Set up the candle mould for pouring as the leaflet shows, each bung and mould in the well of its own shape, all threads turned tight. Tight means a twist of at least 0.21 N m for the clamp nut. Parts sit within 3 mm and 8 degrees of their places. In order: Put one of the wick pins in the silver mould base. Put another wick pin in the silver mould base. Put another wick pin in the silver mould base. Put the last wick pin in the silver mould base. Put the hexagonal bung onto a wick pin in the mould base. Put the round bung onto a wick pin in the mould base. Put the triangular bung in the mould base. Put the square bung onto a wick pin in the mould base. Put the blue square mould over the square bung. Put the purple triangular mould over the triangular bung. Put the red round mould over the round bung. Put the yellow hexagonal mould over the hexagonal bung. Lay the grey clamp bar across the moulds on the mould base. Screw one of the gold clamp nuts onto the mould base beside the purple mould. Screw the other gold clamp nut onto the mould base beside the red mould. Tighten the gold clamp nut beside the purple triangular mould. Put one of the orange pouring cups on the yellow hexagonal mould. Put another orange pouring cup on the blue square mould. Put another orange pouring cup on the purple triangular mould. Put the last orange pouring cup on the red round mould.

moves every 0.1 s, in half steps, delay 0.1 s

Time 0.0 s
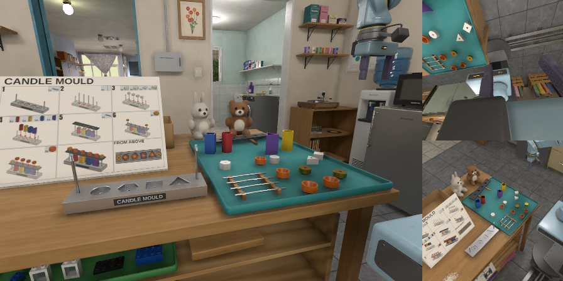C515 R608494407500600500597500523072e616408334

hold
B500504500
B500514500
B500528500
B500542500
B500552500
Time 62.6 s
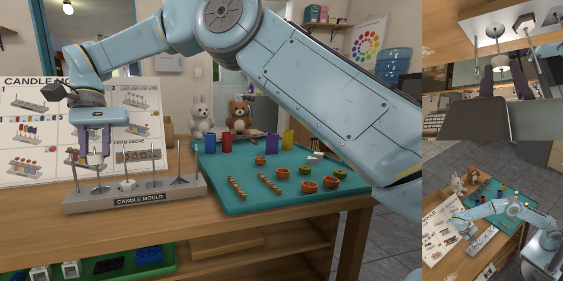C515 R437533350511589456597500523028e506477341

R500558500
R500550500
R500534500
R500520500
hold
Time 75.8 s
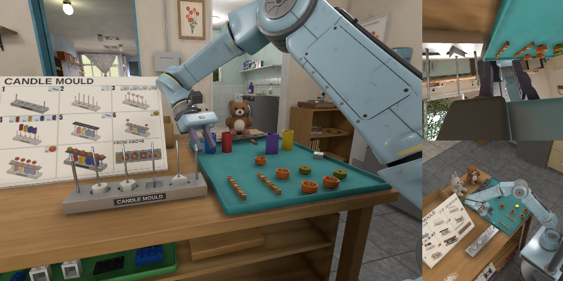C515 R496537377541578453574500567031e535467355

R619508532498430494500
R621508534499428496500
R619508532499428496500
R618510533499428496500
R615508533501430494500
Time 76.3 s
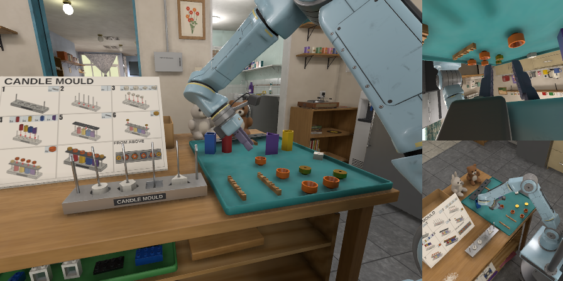C515 R528539387565575488518500598031e547457347

R613508534501430494500e561462451
R613508534502430496500e563464447
R611508534502430496500
R609508532503432498500
R602510532503438498500
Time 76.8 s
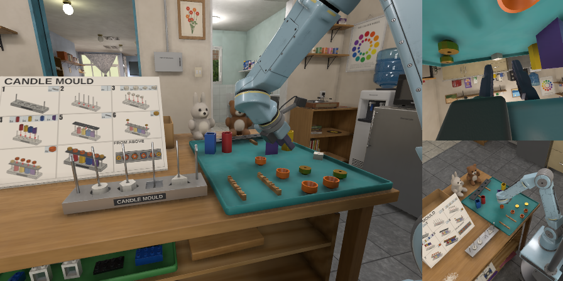C515 R559541397562572532454500589031e563447334

R595508530503444498500
R586508527503452498500
R572508524502464499500
R550506518500476500500
R533504511501486502500
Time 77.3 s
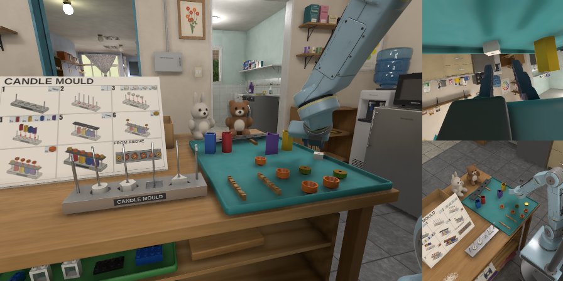C515 R583543406541570559418500557031e574444326

R515500504
R506500501500498500500
R500500500
hold
hold
hold
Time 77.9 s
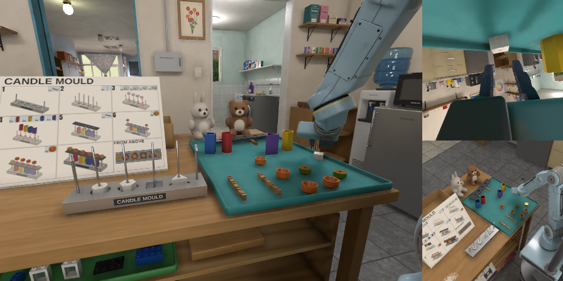C515 R587544407537570561414500552031e576444326

hold
R499508498
R497516500
R496524501502498499500
R496528501
R497526500
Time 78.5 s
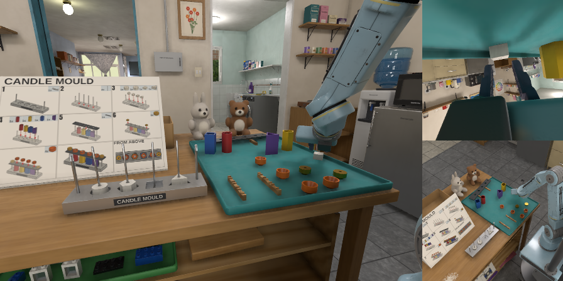C515 R587548407537569562414500551031e577445329

R499516498
R500508500
hold
hold
R500498500500500500489
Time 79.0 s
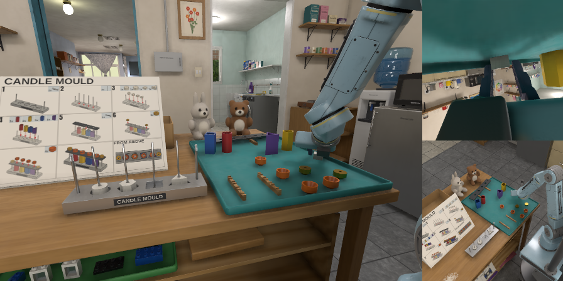C515 R586551407537569562414500551031e577446333

hold
hold
hold
hold
hold
R492488496500498500490
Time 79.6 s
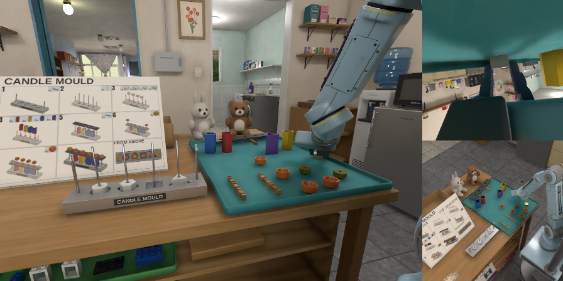C515 R586551407537569562414500551026e577446332

R479474491500496500500
R445468475500490500500
R413468462500484500500
R397468453500480500500
R394468453498480501500
